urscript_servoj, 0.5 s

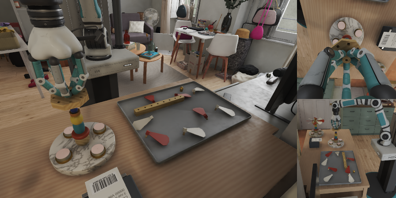R joints 25 19 86 0 74 28, 562 -234 224, 0 0 -100, 61 -79 0, 16, tips 0 -16 146, 15 -5 146, 9 13 146, -10 13 146, -15 -5 146. Torso joints 580. Base. Camera 959 -259 431, -68 47 -56, 55 83 3
servoj([0.4359, 0.3350, 1.5086, -0.0034, 1.2986, 0.4808])
rq_move(229)
set_thumb([0.000, -0.016, 0.146])
set_index([0.015, -0.005, 0.146])
set_middle([0.009, 0.013, 0.146])
set_ring([-0.010, 0.013, 0.146])
set_little([-0.015, -0.005, 0.146])
set_torso([0.580])
set_base([0.000, 0.000, 0.0000])

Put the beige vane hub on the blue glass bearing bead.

servoj([0.4345, 0.3415, 1.5321, -0.0037, 1.2678, 0.4823])
rq_move(252)
set_thumb([0.000, -0.006, 0.140])
set_index([0.004, -0.001, 0.140])
set_middle([0.002, 0.000, 0.138])
set_ring([-0.004, 0.001, 0.138])
set_little([-0.002, 0.000, 0.139])
